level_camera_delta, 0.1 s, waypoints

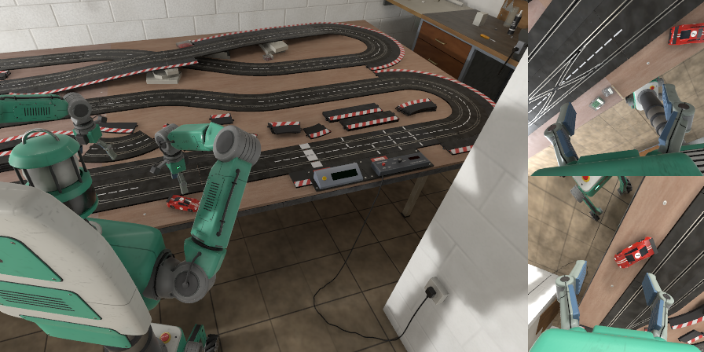R -307 892 919, 0 100 -1, -54 1 84, 84. L -615 812 979, 0 100 0, 99 0 -14, 116. Base. Camera 1080, 1 68 74, 100 -2 0

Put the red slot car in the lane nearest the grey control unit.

R488537524501525500500 L501500500 B501500500
